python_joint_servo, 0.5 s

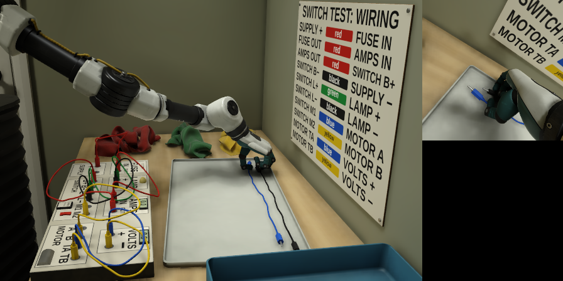R joints 1 59 52 35 -42 59, 302 -790 4, 8 3 -100, 28 -96 0, 10, tips 18 29 107, 17 65 108, 6 44 74, -10 41 66, -22 39 60. Torso joints 348. Base. Camera -923 -917 503, 93 20 -31, 21 -98 0
arm.servo_j([0.018, 1.026, 0.904, 0.616, -0.731, 1.022])
arm.gripper.move(0.010)
arm.move_thumb(0.018, 0.029, 0.107)
arm.move_index(0.017, 0.065, 0.108)
arm.move_middle(0.006, 0.044, 0.074)
arm.move_ring(-0.010, 0.041, 0.066)
arm.move_little(-0.022, 0.039, 0.060)
torso.move(0.348)
base.move(0.000, 0.000, 0.000)

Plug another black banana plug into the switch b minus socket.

arm.servo_j([-0.058, 1.065, 0.928, 0.673, -0.702, 1.043])
arm.move_ring(-0.010, 0.041, 0.065)
arm.move_little(-0.021, 0.039, 0.060)
